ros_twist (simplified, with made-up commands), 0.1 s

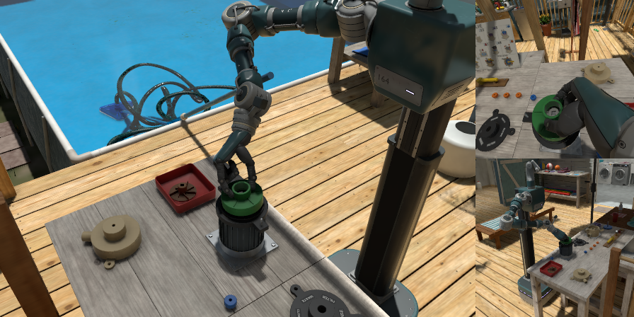R 485 -75 187, 7 68 -73, 97 -21 -10, 23, tips 15 21 124, 15 72 125, 6 45 63, -10 42 56, -22 42 51. Base. Camera 907 528 856, -44 -65 -62, -82 57 0

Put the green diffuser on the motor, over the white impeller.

twist: {linear: {x: 0.007, y: 0.001, z: -0.005}, angular: {x: 0.00, y: 0.00, z: 0.00}}
gripper: {position: 0.007}
thumb: {thumb_x: 0.000, thumb_y: 0.000, thumb_z: 0.000}
index: {index_x: 0.000, index_y: 0.000, index_z: 0.000}
middle: {middle_x: 0.000, middle_y: 0.000, middle_z: 0.000}
ring: {ring_x: 0.000, ring_y: 0.000, ring_z: 0.000}
little: {little_x: 0.000, little_y: 0.000, little_z: 0.000}
cmd_vel: {linear: {x: 0.000, y: 0.000}, angular: {z: 0.00}}
